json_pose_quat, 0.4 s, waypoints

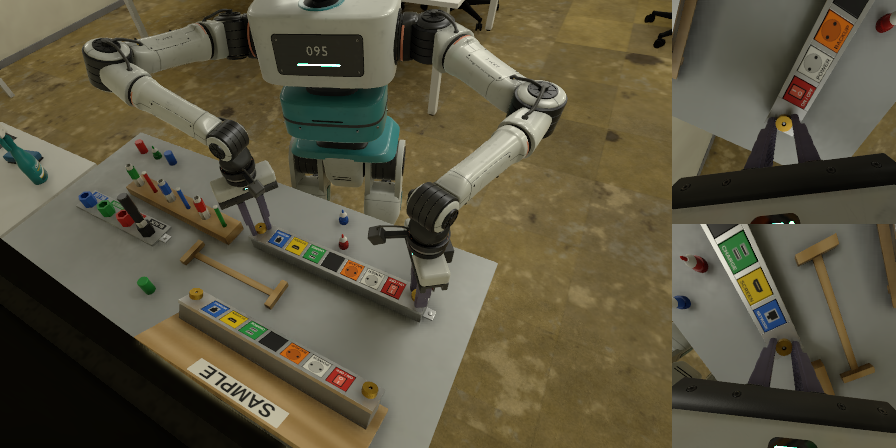R 419 -114 63, 0 -1 -100, 62 -78 0, 26. L 544 269 63, 1 -1 -100, -95 -31 -1, 26. Base. Camera 949 248 771, -61 -20 -77, -20 97 -9
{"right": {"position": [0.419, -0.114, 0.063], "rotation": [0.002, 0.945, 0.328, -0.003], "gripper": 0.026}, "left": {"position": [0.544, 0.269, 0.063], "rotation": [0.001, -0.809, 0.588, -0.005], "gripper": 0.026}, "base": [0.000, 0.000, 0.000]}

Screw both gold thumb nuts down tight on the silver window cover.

{"right": {"position": [0.421, -0.112, 0.063], "rotation": [-0.004, 0.990, -0.139, 0.001], "gripper": 0.000}, "left": {"rotation": [0.000, -0.459, 0.888, -0.003], "gripper": 0.000}}
